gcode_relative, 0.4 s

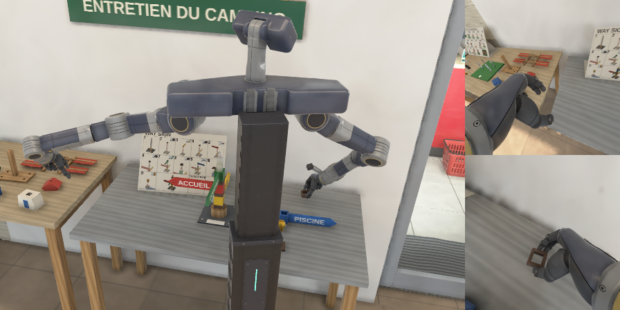R 416 -357 813, 8 36 -93, 98 -20 1, 35, tips 15 18 124, 24 68 125, 6 69 125, -10 40 60, -21 39 54. L 314 682 1040, 15 -40 -90, -94 -35 0, 56, tips 15 -12 125, 24 -82 125, 6 -83 125, -10 -40 66, -21 -40 59. Base. Camera -1229 253 1938, 87 -13 -48, -13 -99 3

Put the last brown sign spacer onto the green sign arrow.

T1 G91 G1 X2.0 Y66.7 Z61.4 A-0.1 B0.0 C13.7 S20.6
T1 M100 (ring) 0.1 0.9 -1.5
T1 M100 (little) -0.3 0.8 -1.0
T2 G91 G1 X0.0 Y0.0 Z0.0 A0.0 B0.0 C0.0 S56.0
